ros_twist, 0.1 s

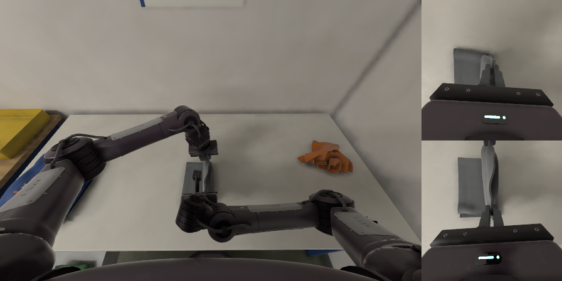R 360 21 922, 54 -12 -83, 1 -99 15, 6. L 539 14 915, 26 -14 -96, 0 -99 14, 7. Base. Head 0 50. Camera 133 -1 1514, 64 0 -77, 0 -100 0

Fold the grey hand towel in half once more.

right_twist: {linear: {x: 0.004, y: -0.015, z: -0.002}, angular: {x: -0.11, y: -0.04, z: 0.01}}
right_gripper: {position: 0.005}
left_twist: {linear: {x: -0.001, y: -0.024, z: -0.009}, angular: {x: -0.11, y: 0.01, z: 0.00}}
left_gripper: {position: 0.004}
cmd_vel: {linear: {x: 0.000, y: 0.000}, angular: {z: 0.00}}
head: {pan: 0.00, tilt: 0.00}
